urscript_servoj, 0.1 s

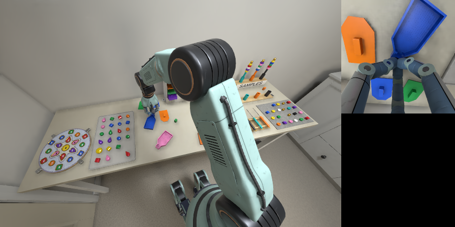R joints -13 29 89 -3 51 -44, 510 126 42, 1 1 -100, 52 85 1, 0, tips 0 -9 147, 5 3 146, -7 4 147. Torso joints 170. Base. Camera 46 182 612, 57 -22 -79, -37 -93 0
servoj([-0.2339, 0.5067, 1.5534, -0.0493, 0.8832, -0.7592])
rq_move(255)
set_thumb([0.000, -0.009, 0.147])
set_index([0.005, 0.003, 0.146])
set_middle([-0.007, 0.004, 0.147])
set_torso([0.170])
set_base([0.000, 0.000, 0.0000])

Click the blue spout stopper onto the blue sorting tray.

servoj([-0.2319, 0.5133, 1.5569, -0.0493, 0.8813, -0.7640])
set_thumb([0.000, 0.000, 0.143])
set_index([-0.004, -0.003, 0.142])
set_middle([0.002, -0.001, 0.142])
